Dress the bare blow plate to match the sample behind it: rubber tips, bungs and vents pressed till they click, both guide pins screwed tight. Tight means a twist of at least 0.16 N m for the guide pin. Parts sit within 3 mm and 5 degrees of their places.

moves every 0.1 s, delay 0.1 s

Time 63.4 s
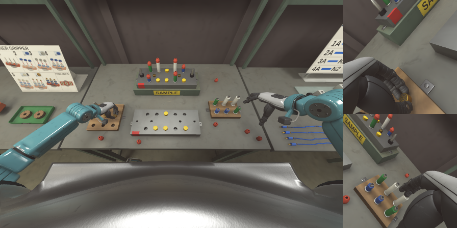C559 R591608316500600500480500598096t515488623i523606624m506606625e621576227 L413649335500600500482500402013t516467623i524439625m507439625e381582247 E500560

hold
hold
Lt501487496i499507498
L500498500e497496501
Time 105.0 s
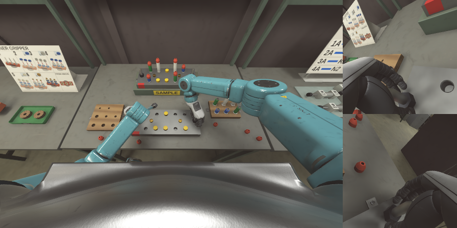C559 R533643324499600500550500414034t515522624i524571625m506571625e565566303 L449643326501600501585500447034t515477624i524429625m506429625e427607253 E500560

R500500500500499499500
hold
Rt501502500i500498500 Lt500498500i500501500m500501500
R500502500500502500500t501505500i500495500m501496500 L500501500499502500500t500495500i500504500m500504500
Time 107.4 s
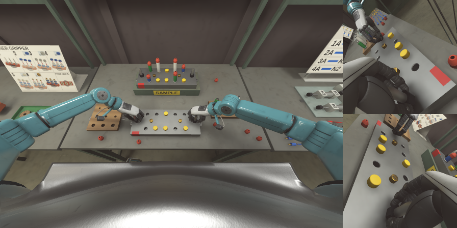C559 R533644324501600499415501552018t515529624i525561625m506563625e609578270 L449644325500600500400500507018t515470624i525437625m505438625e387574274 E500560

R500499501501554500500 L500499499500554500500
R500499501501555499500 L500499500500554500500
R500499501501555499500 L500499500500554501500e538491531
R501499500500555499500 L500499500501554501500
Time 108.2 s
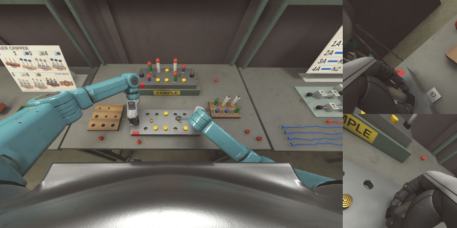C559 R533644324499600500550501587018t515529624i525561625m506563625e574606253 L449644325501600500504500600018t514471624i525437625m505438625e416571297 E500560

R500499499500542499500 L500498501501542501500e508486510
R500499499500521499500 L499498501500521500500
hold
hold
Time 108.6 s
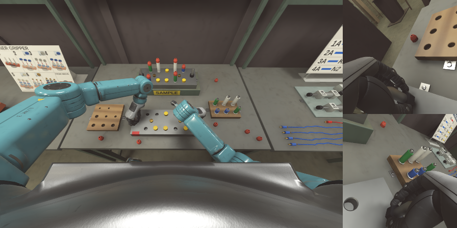C559 R533644324500600500590500545018t515529624i525561625m506563625e556607257 L449644325500600500558500581018t514470624i525437625m505438625e420567301 E500560

R500498499500496500500t501518494i497490497m500492497 L500498501501496500500t504482494i497511496m501508496
R500497499500491500500t500506498i499497499m500497499 L500497501501491500500t501494499i499504499m500503499
R500497499500478500500t500499500i500501500m500501500 L500497501501479500500t500501500i500499500m500499500
R500498499500464500500t499499500m500501500 L500498500501465500500t501501500
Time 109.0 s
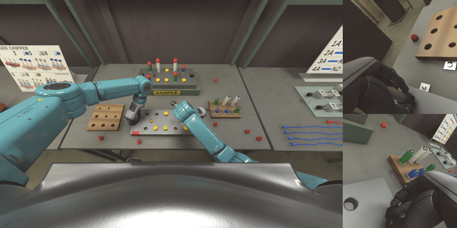C559 R533644324500600500588500548019t516529624i525562625m506564625e557607256 L449644325500600500554500584019t513471624i524436625m505437625e420567301 E500560

R500499499500452500500t499499500i500501500m500502500e553496493 L500499500500453499500t501502500i500498500m500499500
R500500499500446500500t499499500i500502500m500503500 L500500500500446499500t501502500i500497500m500499500
R500500499499443500500t499496500i500507500m500506500 L500501500500443499500t502505500i500494500m500494500e470504485
R499501499499442500500t498496500i500507500 L501501499500442499500m501493499
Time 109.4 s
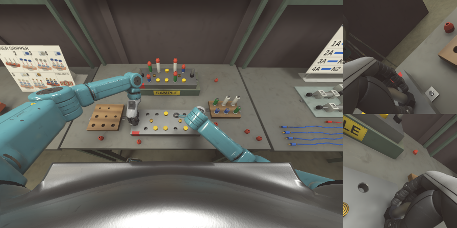C559 R533643325501600500544499590025t517525625i525564625m506566625e576605254 L449643325500600500497500600025t513474624i525434625m505434626e415569298 E500560

R498500499499441501500i499505500m501503500 L501500500500442499500t501503500
R499500498499441501500t499499500e554462519 L500500500500443499500i499499500m501498500
R499499497499441501500i499501500 L500499500500443499500t501500500e457500467
R500500498499443502500t500501500m500501500 L500500500500443499500
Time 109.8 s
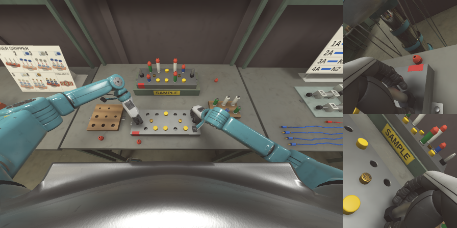C559 R533644325502600500464501593034t515521624i524571625m506571625e599594258 L449644325499600500425499566035t514478624i524429625m506428625e399571288 E500560

R500499499499447502500 L500499500500446499500
R500499499499450502500e509464536 L500499500500450499500
R500499499499453502500e500468537 L500499500501453499500
R502499501500456501500 L501500499501456498500e483499475
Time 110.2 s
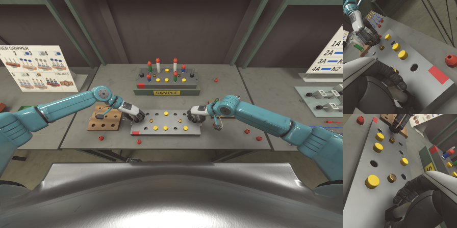C559 R533644324502600500409502542034t515522624i524571625m506571625e608578272 L449643326498600500400498495035t515478624i524429625m506428625e385569275 E500560

R501499500500457501500 L502499499501458498500e491513471
R499499499499456501500 L503499499500457498500e500528465
R499499500499454501500 L501499500500454499500e509538462
R499500500499451500500 L500500500501450500500
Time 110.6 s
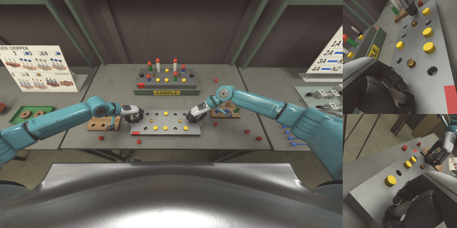C559 R533643324501600500402501480034t515522624i524571625m506572625e602573284 L449643325500600499422499437035t515478624i524429625m506428625e381574263 E500560

R499500500500448500500 L499500501501446500500
R500500500500445500500 L499499501501444500500
R500500499500444499500 L499499501501443501500
R500500500500443499500e454489521 L500500500500443501500
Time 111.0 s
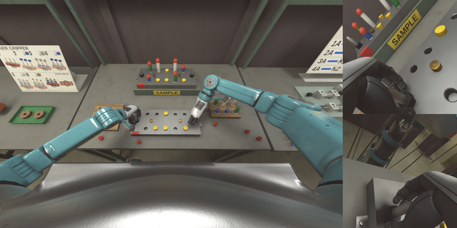C559 R533643325499600500442500419034t515522624i524571625m506572625e585572295 L449643325501600500486500401035t515478624i524429625m506428625e391591251 E500560

R500500500500443499500 L500500499500443501500
R501500500500444499500 L500500499500443501500
R501501500500444499500 L501501499499443501500e563516516
R501501500500456499500 L502500499499456500500e544506519
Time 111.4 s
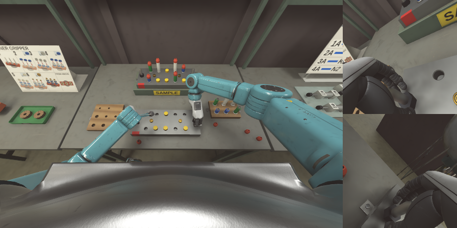C559 R533643324499600500520500402034t515522624i524571625m506572625e569569301 L448643326501600501563500423035t515478624i524429625m506428625e416605251 E500560

R500501500500477499500 L502500499499478501500
hold
R500500500
L501500500500500500500
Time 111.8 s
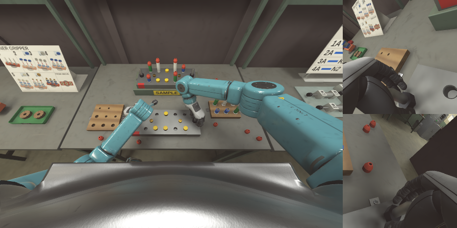C559 R533643324500600500557500418034t515522624i524571625m506572625e564568302 L449643325500600500589500454035t515478624i524429625m506428625e428606255 E500560

hold
Rt500503500i500497500m500497500 Lt500498500i500502500m500503500
R500501500500502500500t500506500i500495500m500495500 L500501500500502500500t500496500i500505500m500505500
R500502500500505500500i500495500m500495500 L500502500500505500500t500496500m500505500
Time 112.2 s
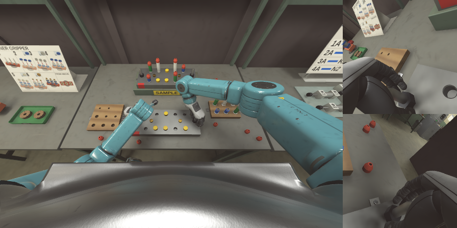C559 R533643324500600500557500418033t515523624i524571625m506571625e564568303 L449643325500600500589500454034t515478624i524429625m506429625e428606255 E500560

R500502500500512500500t500505500i500495500m500495500 L500502500500512500500t500496500i500505500m500505500
R500501499500520500500t500499500i500495500m500495500 L500501500500520500500t500497500i500505500m500505500
R500501499500533500500i500497500m500495500 L500500500500533500500t500501500i500505500m500505500e462493491
R500501500501544500500i500500499m500495500e519503496 L499500500500544500500i500505500m500505500
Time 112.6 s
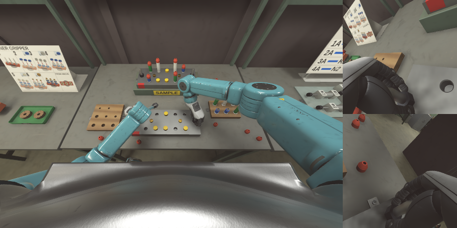C559 R533644324500600500542500409024t514526625i524565626m506564625e565569302 L449644325500600500580500440023t516474624i524436625m506435625e423606254 E500560

R500500500501550500500t501512497i499495498m500496498 L499500500500551500500t500495499i500502499m500502499
R500500501500552500500t502522494i498490497m500492496 L500500499500553499500t500483496i499505498m500505497
R500500501500553501500t503528491i498486496m499488494 L501500499500554499500t501473492i498509497m500508496
R500499501500554501500e546506480 L500500500500554500500t501473491i498511496m499511495e449461509
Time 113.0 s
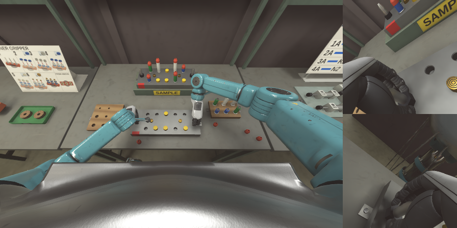C559 R533644324501600500475500403020t515528624i524563625m507563625e576571299 L449644325500600500523500403021t516474624i524438625m506437625e401598251 E500560

R500499500500554501500 L500500500500554500500i498512496m499512495
R500499500500553500500 L499500500499553499500i498512496
R500499500500550500500 L499500500499550499500
R500499500501546501500 L499500500500547499500m500513495e487462533
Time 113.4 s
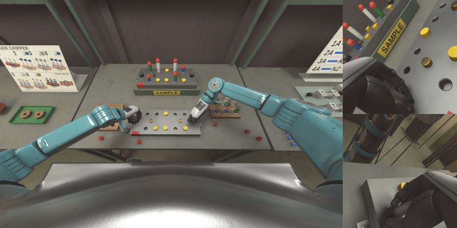C559 R533644324501600500414501449019t515529624i524562625m506563625e594574289 L449644325499600500448499415019t516471624i524439625m506437625e384582257 E500560

R500499501501543501500 L499500501500544499500e494466535
R500500500500541500500 L498500502500541500500
R500500500500540500500e516509474 L498500502500540500500
R499499500500543501500e507526463 L499499502500544500500
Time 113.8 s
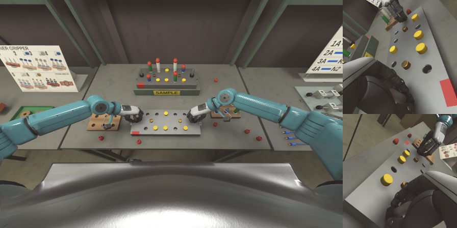C559 R533644324501600500401501511019t515529624i524562625m506563625e606574279 L449644325499600500407500463018t517471624i524439625m506437625e381570270 E500560

R499499500500548500500e496539455 L499499502500548500500
R499500500500552500500 L500499502500552500500
R500499500501554500500e476539462 L500499502500554500500
R500499500501554499500 L500499502500554500500
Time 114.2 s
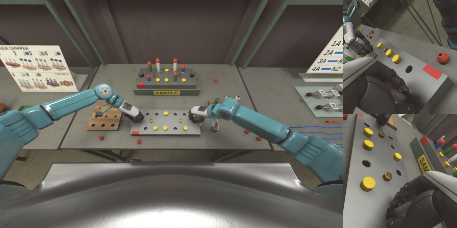C559 R533644324500600499429501570018t514529624i524562625m506563625e605587263 L449644325500600500405500530018t517471624i524438625m506437625e390571280 E500560

R500499500501555499500 L501499502500554501500t499476492
R500499500501555499500 L501499501500554501500
R501499500500554499500e442526490 L501499501500554501500e538493525
R501499500500554499500 L501499501500554501500
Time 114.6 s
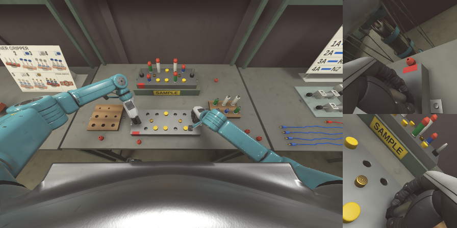C559 R533644324500600500499500600018t514529624i524562625m506563625e588602251 L449644325501600500453500588018t517471624i524439625m506437625e407571293 E500560

R500499500500555499500e442512507 L502499501500554501500
R500499500500554499500 L502499501500554501500
R500499500500552499500 L502499500501553501500
R500498499500536499500 L502499500501537501500
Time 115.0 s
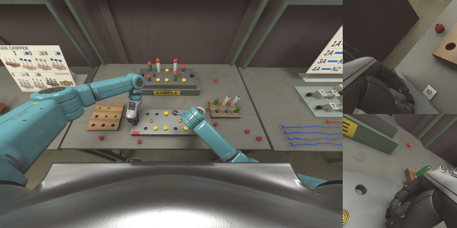C559 R533644325500600500570500571018t515529624i524562625m506563625e564608252 L449644325501600500528500596019t516471624i524439625m506437625e418568299 E500560

R500498499500515499500 L502499500500516500500
R500499499 L502499500500504500500
hold
hold
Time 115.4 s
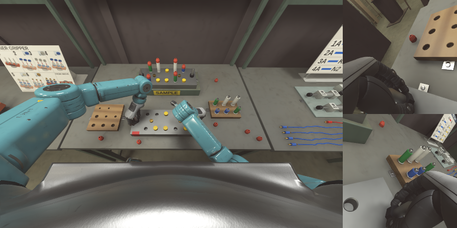C559 R533644324501600500590499545018t515529624i524562625m506563625e554607255 L449644325500600500558500582018t516471624i524439625m506437625e420567300 E500560

R500498499500497500500t501515496i498492498m500492497e507500501 L502498500500497500500t499485496i499507498m500508497
R500497499500492500500t500503500i500499500m500499500 L502498500500492500500t500497500i500501500m500501500
R500497499499479500500t500499500i500501500m500501500 L502498500500479500500t500501500i500499500m500499500e498498500
R500498499499465501500t499499500m500501500 L501498499500466500500t501501500i500499500m500499500
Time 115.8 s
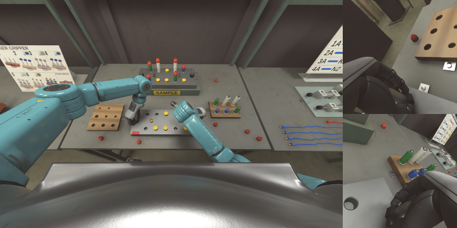C559 R533644324501600500587499549020t515528625i525563626m506564626e556607255 L449644325500600500554500584020t516472624i524438626m506436626e420568300 E500560

R501500499500453501500t499499499i500502499m500502499 L501499499500454500500t500502499i499498499m500499499
R501501499500446500500t499498499i500502499m500503499e561492493 L501500500500447500500t500503499i499498499m500498499
R500500500500443500500t499495499i500508500m500507500 L501500501500444500500t500506500i499493500m500493500
R499500500499443500500m500505500 L500500501500444500500t500504500i500493500m500493500
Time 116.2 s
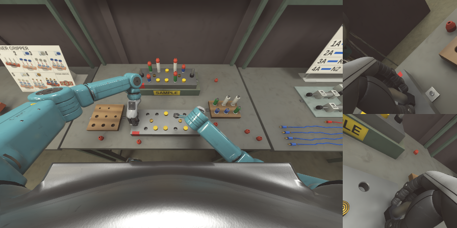C559 R533644325501600500543499590025t515525624i525565625m506566625e575606252 L449644325500600500495500600026t516474624i524434625m506434625e415569298 E500560

R499500499499443501500t500498500i499504500e560470513 L499500500500444500500t499502500i500495500m500496500e460504475
R499500498499443501500i499501500m501501500 L499500499500444499500t499500500i500499500
R500500498499443501500 L499500500500444499500m500501500
R500500499499443501500 L499500500500445499500
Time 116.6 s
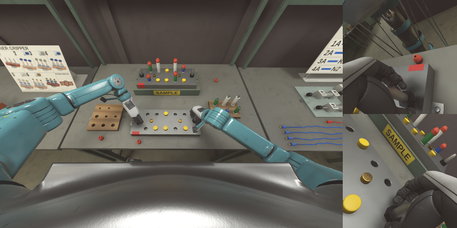C559 R533644324502600500464501593034t515522624i524571625m506571625e599595257 L449644325500600500424500565035t515478624i523428625m506428625e399571288 E500560

R501500500499446502500 L499500500501447499500e465495466
R501499501499449502500e510463539 L499500499501450500500
R501499501499453501500e500468539 L500501498500453500500
R502499502499456501500 L501501498500456499500e484503473
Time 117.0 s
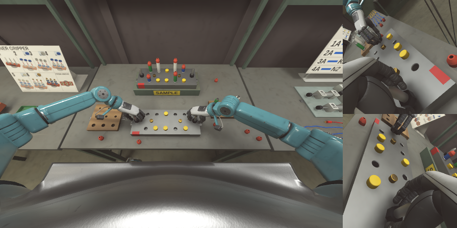C559 R533644324502600500408501540034t515522624i524571625m507571625e608580271 L449644326499600500400499493035t515478624i523429625m506429625e385570275 E500560

R500499501499456501500 L502500498501457499500e493517468
R499499500499454501500 L502499499501456499500e503532462
R499499500499453501500 L501499500501454500500e512539462
R500500500499451500500 L499501500500450500500
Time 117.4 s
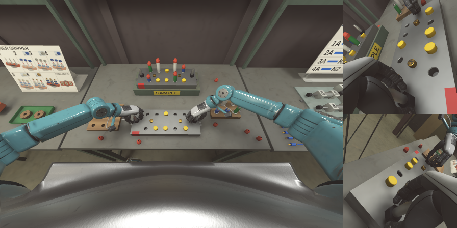C559 R533644325501600500403501476034t515522624i524571625m507571625e601575283 L449644325500600500424500435035t515478624i523429625m506429625e381576262 E500560

R500500500500447500500 L499500501500446500500
R499500500500444500500 L499500501501443501500
R499500500500444499500 L499500501501442501500
R500500500500444499500e455489520 L500500500500443501500
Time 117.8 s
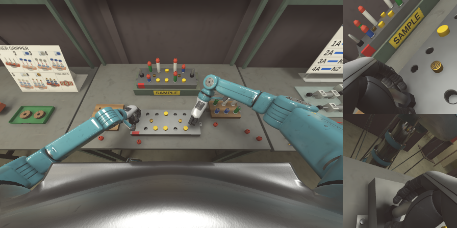C559 R533644324499600500446500416034t515522624i524571625m507571625e584573295 L449644325501600500490500400034t515478624i523429625m506429625e393593250 E500560

R501500500500444499500 L500500499499443501500
R501500500500443499500 L501500499499443501500
R500500500500444498500 L502500499499444502500e560513519
R500500501501460499500 L502500499499460502500
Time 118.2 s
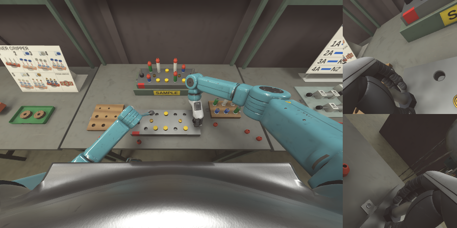C559 R533644324499600500524500403034t515522624i524571625m507571625e568570301 L449644326502600500567499425034t515478624i523429625m506429625e419606250 E500560

R500500501500482499500 L502499499500482502500
R500501500500496499500 L501500499500496501500
hold
L500500500
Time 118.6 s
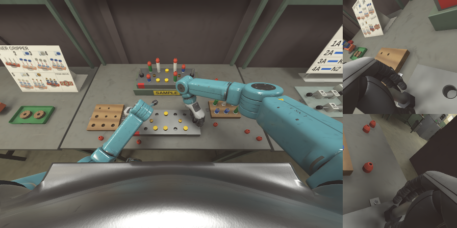C559 R533644324500600499557499418034t515522624i524571625m507571625e564569302 L449643325500600501589500454034t515478624i523429625m506429625e429607254 E500560

Rt500503500i500497500m500496500 Lt500497500i500503500m500504500
R500501500500502500500t500504500i500496500m500495500 L500501500500502500500t500496500i500505500m500505500
R500502500500506500500t500504500i500496500m500495500 L500502500500506500500t500496500m500505500
R500502500500513500500t500504500i500496500m500495500 L500502500500513500500t500496500i500505500m500505500
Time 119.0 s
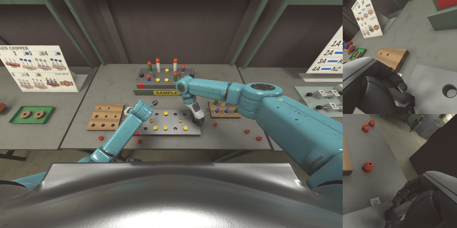C559 R533644324501600500555499417028t515525624i524568625m507567625e564569302 L449644325500600500588500452028t515475624i523432625m506433626e429607254 E500560

R500501500500522500500i500496500m500495500 L500501500500522500500i500505500m500505500e474496495
R500500499500535500500t500500501i500496500m500497500e513502497 L500500500500535500500t500500501i500505500m500506500
R501500500501546500500t501498500i500495500m500500499 L500500500500546500500t500494499i500502499m500503498
R501500500501552500500t502508498i500498499m500497498 L500500499500552500500t501483495i499505498m500506497
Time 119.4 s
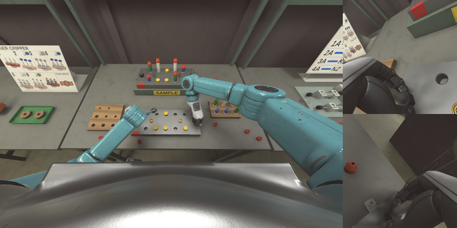C559 R533644324501600500519500402024t514525625i524564625m507564626e566570301 L449644326500600500562500422022t516475625i524437626m506437626e419605252 E500560

R500500500500553501500t502519495i499495498m499492497 L500500499500553500500t501474491i499509497m500509495
R499500501500553501500t502523493i498491497m499488496e541506484 L500500500500554500500t501475491i499510497m500511495e444465504
R499499500500553500500t501516496i498493498m499491497 L500499501500554499500t500475491i498512496m499513494
R499499500500554500500t501516495i499492497m500490496 L500499500499554499500m499513495
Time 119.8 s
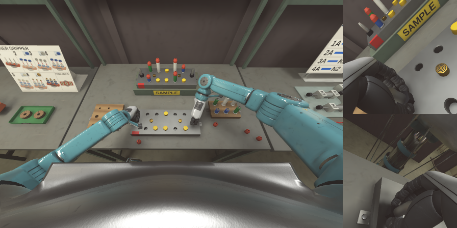C559 R533644324501600500445501417019t516529624i524563625m506563625e581573296 L449644325499600500490500401019t517471624i524438625m507437625e396595250 E500560

R500500500500552501500 L500499500499552499500
R500499501500547501500t500519494m500489496 L499499501500548499500i499510497
R500499500500543501500t501521493i498491497m499488495e531499476 L499499501500543499500
R500499500500542501500t501524491i498490497m499487494 L499499501500541499500
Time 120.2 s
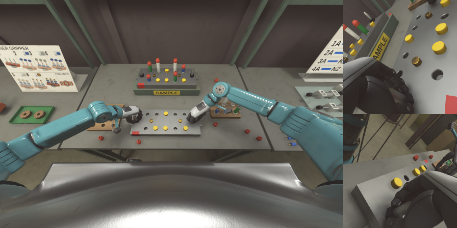C559 R533644324501600500403501474019t516529624i524562624m507563625e598576285 L449644325499600500426499432018t516471624i524438625m506437625e382579259 E500560

R500499500500541500500 L499499502500541500500
R500499500500541500500m499486494e514513471 L499499502500542500500
R499499500500543501500t501523492e506526463 L500499502500544500500
R500500500500546500500 L500499502500546500500
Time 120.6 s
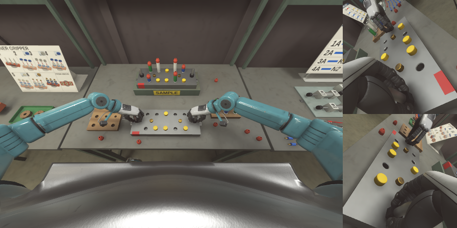C559 R533645324501600500406501533018t515529624i524562625m507563625e607577275 L449645325500600500401500485018t516470624i524438625m506437625e384574269 E500560

R500500500500549500500 L500499502500549500500
R500499500501552500500 L501499502500552500500
R500499500501554500500 L501499501500554500500
R500499501500555499500 L501499501500554500500e540493536
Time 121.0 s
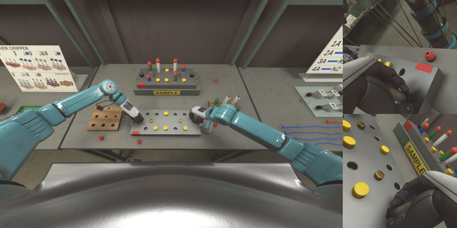C559 R533644324500600500450500587018t515529624i524562625m507564625e604589260 L449645325500600500416500554018t516470624i524438625m506437625e395575282 E500560

R501499501500555499500 L501499501500554501500
R501499500500554499500 L501499501500555501500e537489528
R501499500500554499500 L502499501500555501500
R501499500500554499500 L501499500500554501500
